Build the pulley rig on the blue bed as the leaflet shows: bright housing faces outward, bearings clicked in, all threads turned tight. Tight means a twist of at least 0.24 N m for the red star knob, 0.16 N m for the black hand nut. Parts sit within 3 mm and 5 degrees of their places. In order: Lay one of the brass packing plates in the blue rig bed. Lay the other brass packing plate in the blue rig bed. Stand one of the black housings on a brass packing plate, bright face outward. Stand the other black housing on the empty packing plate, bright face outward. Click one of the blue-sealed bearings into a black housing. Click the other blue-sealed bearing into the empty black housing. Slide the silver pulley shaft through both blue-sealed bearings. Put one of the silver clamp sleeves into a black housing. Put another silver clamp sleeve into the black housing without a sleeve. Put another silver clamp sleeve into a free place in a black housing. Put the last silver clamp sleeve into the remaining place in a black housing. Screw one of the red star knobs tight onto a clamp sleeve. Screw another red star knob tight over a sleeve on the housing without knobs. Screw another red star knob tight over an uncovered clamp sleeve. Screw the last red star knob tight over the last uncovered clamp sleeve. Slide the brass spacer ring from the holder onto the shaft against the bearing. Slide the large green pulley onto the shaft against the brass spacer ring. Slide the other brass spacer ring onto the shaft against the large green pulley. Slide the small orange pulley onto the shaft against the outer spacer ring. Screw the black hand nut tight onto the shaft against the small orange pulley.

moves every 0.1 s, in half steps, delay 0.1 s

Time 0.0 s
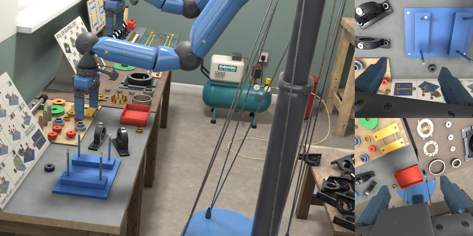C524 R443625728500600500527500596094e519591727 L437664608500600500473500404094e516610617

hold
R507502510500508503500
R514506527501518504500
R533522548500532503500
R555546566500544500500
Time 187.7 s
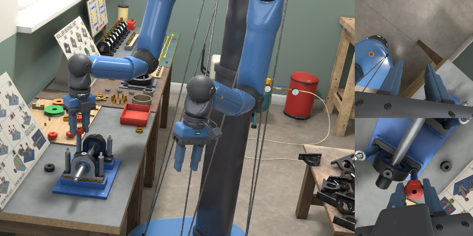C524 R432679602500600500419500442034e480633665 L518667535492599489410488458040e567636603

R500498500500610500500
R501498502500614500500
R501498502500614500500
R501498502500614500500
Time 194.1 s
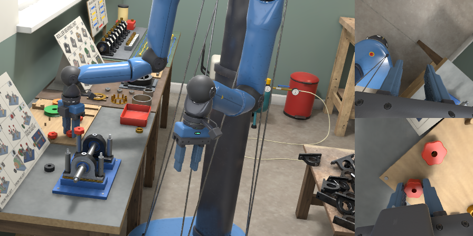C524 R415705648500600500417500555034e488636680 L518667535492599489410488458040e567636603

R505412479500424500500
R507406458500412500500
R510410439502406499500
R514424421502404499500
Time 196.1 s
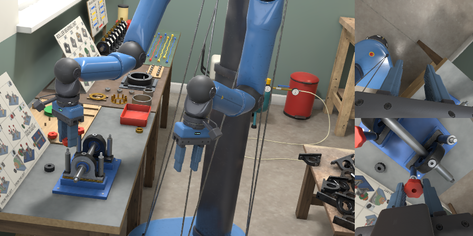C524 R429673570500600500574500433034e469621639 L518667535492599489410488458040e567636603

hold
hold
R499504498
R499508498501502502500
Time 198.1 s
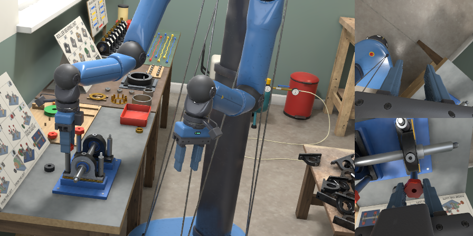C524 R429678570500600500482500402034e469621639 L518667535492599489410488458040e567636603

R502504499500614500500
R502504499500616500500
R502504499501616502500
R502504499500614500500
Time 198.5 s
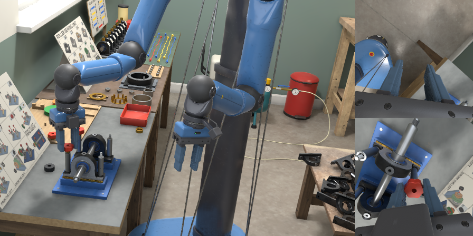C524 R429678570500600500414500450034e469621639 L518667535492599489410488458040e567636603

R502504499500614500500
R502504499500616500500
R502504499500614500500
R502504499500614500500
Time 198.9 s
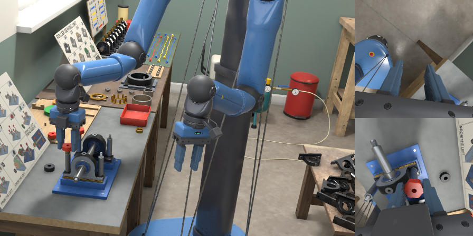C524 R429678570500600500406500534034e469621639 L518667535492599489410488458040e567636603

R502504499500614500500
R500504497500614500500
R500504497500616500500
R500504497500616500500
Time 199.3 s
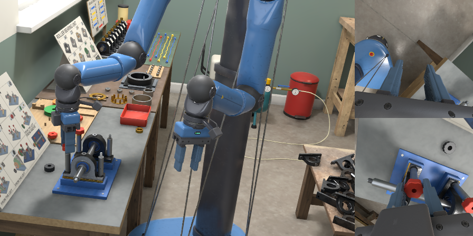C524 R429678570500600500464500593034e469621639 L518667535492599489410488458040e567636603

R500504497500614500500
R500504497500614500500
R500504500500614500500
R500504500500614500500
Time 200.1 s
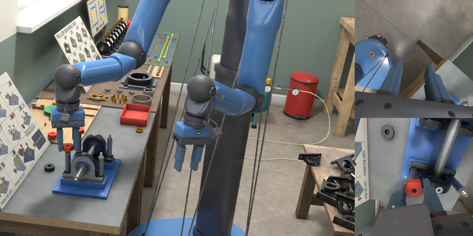C524 R429678570500600500598500520034e469621639 L518667535492599489410488458040e567636603

R500504500500538500500
R500502500500474500500
R502498499500416500500
R503498500500392500500
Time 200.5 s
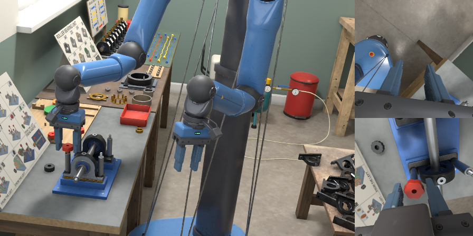C524 R429679570500600500600500494044e469621639 L518667535492599489410488458040e567636603

R501498502500388500500
R500500500500388500500
R500500500500386500500
R500500500500386500500
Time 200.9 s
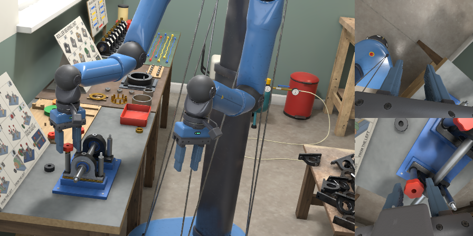C524 R429678570500600500571500571044e469621639 L518667535492599489410488458040e567636603

R500500500500386500500
R500500500500388500500
R501500502500388500500
R501498502500386500500
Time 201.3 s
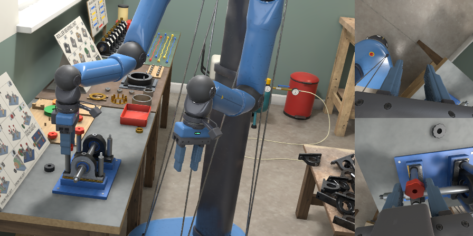C524 R429679570500600500492500600044e469621639 L518667535492599489410488458040e567636603

R500498500500386500500
R500500500500388500500
R498500501500388500500
R498500501501386502500
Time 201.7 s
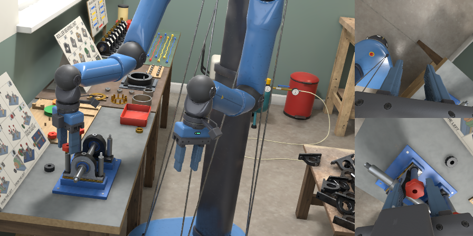C524 R429678570500600500419500558044e469621639 L518667535492599489410488458040e567636603

R500500500501386502500
R502500499500388500500
R500498500500388500500
R500498500500386500500
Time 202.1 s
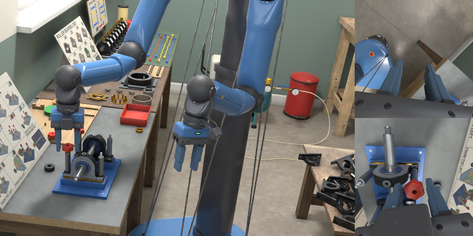C524 R429679570500600500403500476044e469621639 L518667535492599489410488458040e567636603

R501500502500386500500
R501500502500386500500
R500500500500386500500
R500500500500388500500
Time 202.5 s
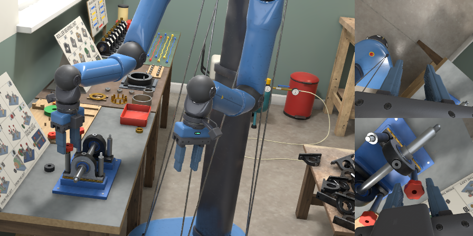C524 R429679570500600500456500410044e469621640 L518667535492599489410488458040e567636603

R500500500500388500500
R500498500500388500500
R500498500500392500486
R500500500500420500500
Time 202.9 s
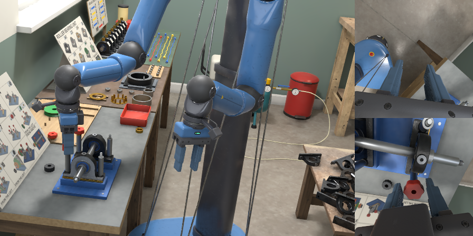C524 R429679570500600500540500408044e469621639 L518667535492599489410488458040e567636603

R500500500500454500500
R500498500500480500500
hold
hold
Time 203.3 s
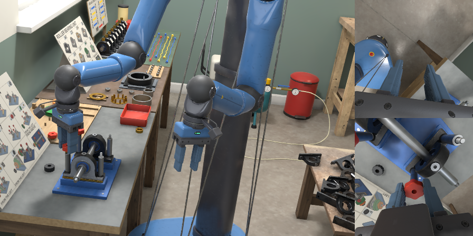C524 R429679570500600500573500432035e469621639 L518667535492599489410488458040e567636603

R502498499498500501494
hold
R502498499500500500500
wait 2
R502498499500548500500
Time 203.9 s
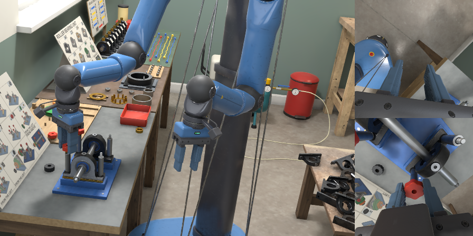C524 R429679570500600500574500432035e469621639 L518667535492599489410488458040e567636603

R502498499500596500500
R502498499500612500500
R502498499500616500500
R502500499500616500500
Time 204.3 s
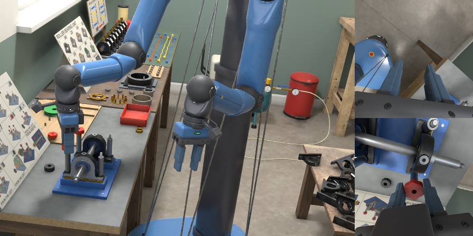C524 R429679570500600500526500403035e469621639 L518667535492599489410488458040e567636603

R502498499500614500500
R502498499500614500500
R502498499500616500500
R502498499500616500500
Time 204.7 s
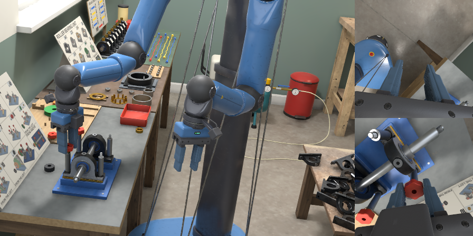C524 R429679570500600500443500418035e469621639 L518667535492599489410488458040e567636603

R502498499500614500500
R502498499500614500500
R502498499500616500500
R502498499500614500500
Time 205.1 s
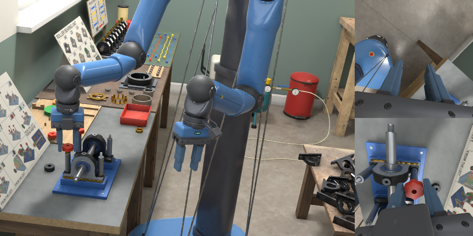C524 R429679570500600500400500491035e469621639 L518667535492599489410488458040e567636603

R502498499500614500500
R502498499500616500500
R502498499500616500500
R502498499500614500500
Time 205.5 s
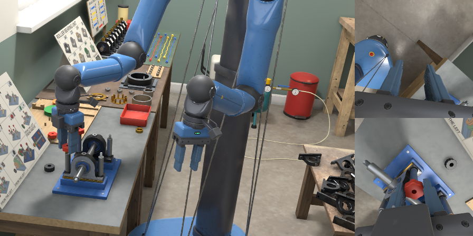C524 R429679570500600500429500570035e469621639 L518667535492599489410488458040e567636603

R502498499500614500500
R502498499500614500500
R502498499500614500500
R502498499500616500500
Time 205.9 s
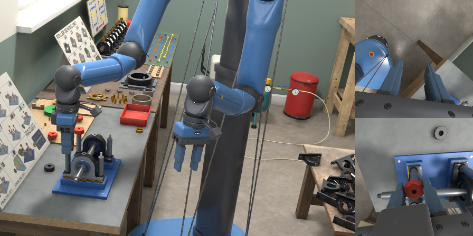C524 R429679570500600500507500600035e469621639 L518667535492599489410488458040e567636603

R502498499500616500500
R502498499500614500500
R502498499500614500500
R502498499500616500500
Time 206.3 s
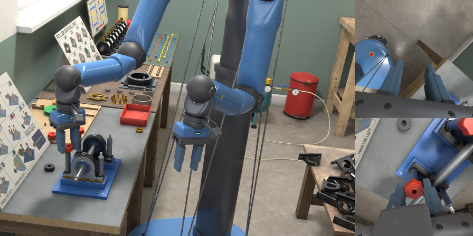C524 R429679570500600500581500559035e469621639 L518667535492599489410488458040e567636603

R502498499500610500510
R502498499500580500509
R502498499500540500500
R502498499500474500500
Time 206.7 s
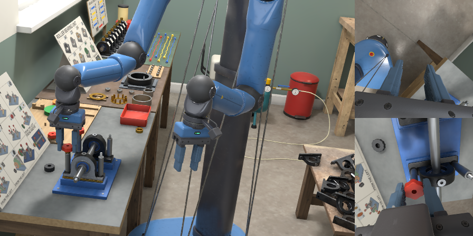C524 R429679570500600500599500488035e469621639 L518667535492599489410488458040e567636603

R502498499500416500500
R500500500500392500500
R500500503500388500500
R500500503500388500500
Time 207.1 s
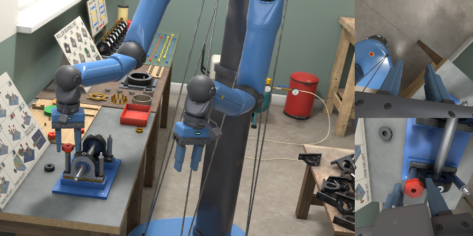C524 R429679570499600500594501535044e469621639 L518667535492599489410488458040e567636603

R500500500502386499500
R500500500502386499500
R500500500500388500500
R500500500500388500500
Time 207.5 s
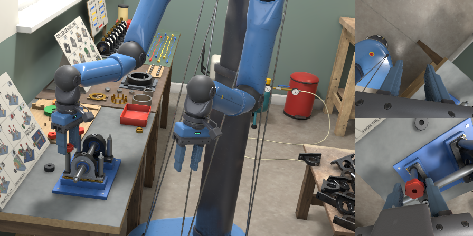C524 R429679570500600500534500594044e469621639 L518667535492599489410488458040e567636603

R500498500500386500500
R501498502500386500500
R501500502500386500500
R500500500500388500500
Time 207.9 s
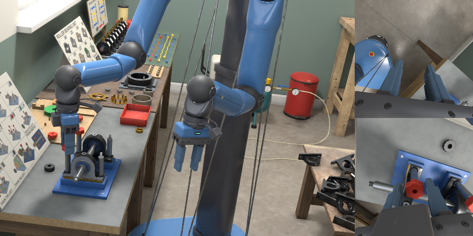C524 R429679570500600500450500587044e469621639 L518667535492599489410488458040e567636603

R500500500500388500500
R500500500500386500500
R500500500500386500500
R500498500500388500500
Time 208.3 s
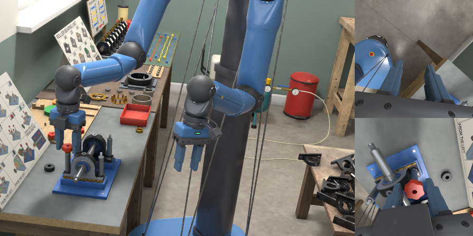C524 R429679570500600500402500518044e469621639 L518667535492599489410488458040e567636603

R500498500500388500500
R500500500500386500500
R501500502501386502500
R501498502501388502500
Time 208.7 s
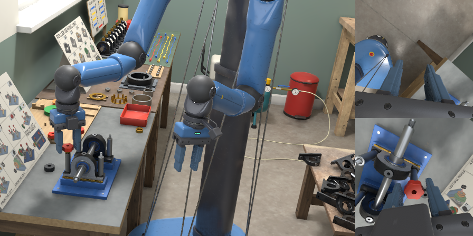C524 R429679570500600500423500437044e469621639 L518667535492599489410488458040e567636603

R500500500500388500500
R500500500500386500500
R500500500500386500500
R500500500500388500500
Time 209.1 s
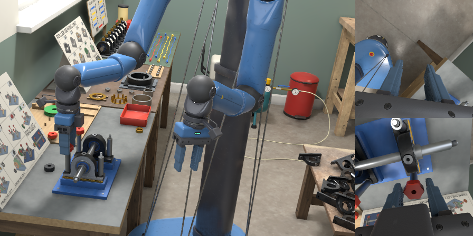C524 R429679570500600500498500400044e469621639 L518667535492599489410488458040e567636603

R500498500500394500486
R500498500500420500500
R500500500500454500500
R500500500500480500500
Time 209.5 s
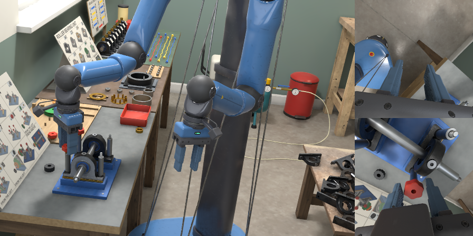C524 R429679570500600500567500426044e469621639 L518667535492599489410488458040e567636603

hold
hold
R502500499500500500494
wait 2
R502500499500548500500
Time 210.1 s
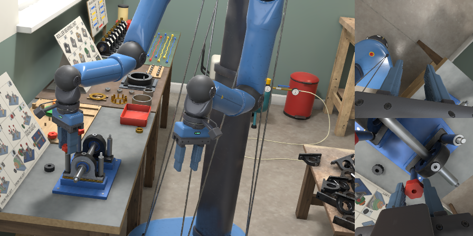C524 R429679570499600500573500432035e469621639 L518667535492599489410488458040e567636603

R502500499500596500500
R502500499500612500500
R502500499500614500500
R502500499500616500500
